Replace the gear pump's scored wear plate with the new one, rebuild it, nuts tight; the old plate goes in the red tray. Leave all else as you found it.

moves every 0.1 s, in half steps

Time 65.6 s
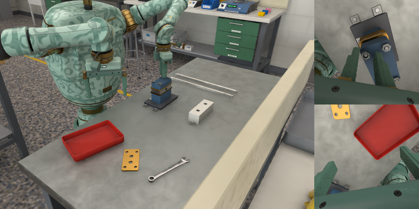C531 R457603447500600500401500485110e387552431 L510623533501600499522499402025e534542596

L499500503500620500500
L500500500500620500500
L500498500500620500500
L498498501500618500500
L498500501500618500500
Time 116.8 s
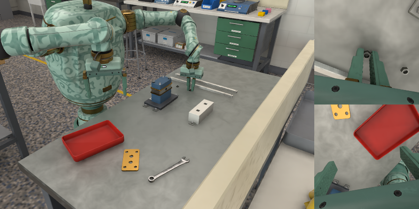C531 R457603447500600500401500485110e387552431 L547652550500600499407500538017e538574618

hold
hold
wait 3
L498480501500520500500
L498460501500546500500
L500448500500572500500
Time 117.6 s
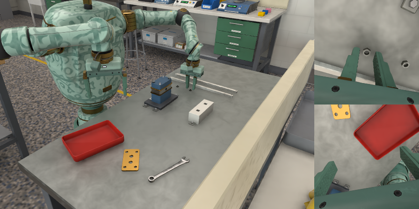C531 R457603447500600500401500485110e387552431 L547648550500600499415500552025e538573619

L498444501500594500500
L497440499500604500500
L497440499500604500500
L494442497500604500500
L487444493500606500500e500482496
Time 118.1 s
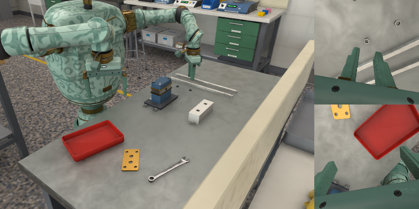C531 R457603447500600500401500485110e387552431 L546633550501600499491501600025e537570622

L482448487500606500500
L475452482500606500500
L466460477500606500500
L460468471500604500500
L456478469500604500500
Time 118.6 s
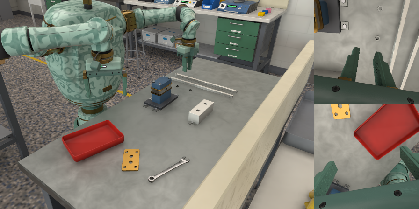C531 R457603447500600500401500485110e387552431 L539621544501600499579500562025e538568617

L454486468500604500500
L453492466500604500500
L453494466500606500500
L453496466501606502500
L453496466501604502500e504510452
